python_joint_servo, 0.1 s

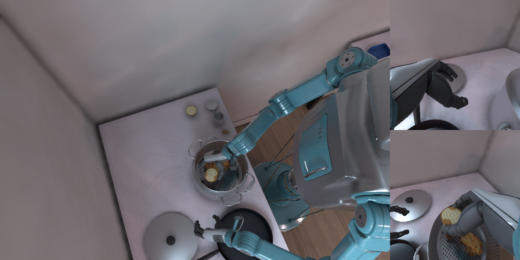R joints 32 -1 -48 92 7 -80 85, 468 77 230, -1 55 -84, 92 -33 -23, 47, tips 15 16 125, 21 78 125, 4 78 126. L joints 3 35 -21 95 24 -33 64, 476 250 131, 27 -56 -78, -90 -43 0, 59, tips 15 -10 124, 21 -84 125, 4 -84 125. Torso joints 480. Base. Camera 513 338 1380, 3 -36 -93, -100 -8 0
right.servo_j([0.563, -0.009, -0.846, 1.601, 0.115, -1.389, 1.482])
right.gripper.move(0.047)
right.move_thumb(0.015, 0.016, 0.125)
right.move_index(0.021, 0.078, 0.125)
right.move_middle(0.004, 0.078, 0.126)
left.servo_j([0.045, 0.611, -0.361, 1.666, 0.427, -0.573, 1.110])
left.gripper.move(0.059)
left.move_thumb(0.015, -0.010, 0.124)
left.move_index(0.021, -0.084, 0.125)
left.move_middle(0.004, -0.084, 0.125)
torso.move(0.480)
base.move(0.000, 0.000, 0.000)

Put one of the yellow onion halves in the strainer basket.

right.servo_j([0.520, 0.002, -0.859, 1.540, 0.082, -1.284, 1.486])
right.gripper.move(0.032)
right.move_thumb(0.016, 0.025, 0.123)
right.move_index(0.020, 0.072, 0.124)
right.move_middle(0.004, 0.075, 0.125)
left.servo_j([0.045, 0.611, -0.361, 1.665, 0.428, -0.572, 1.109])
left.move_middle(0.004, -0.083, 0.125)
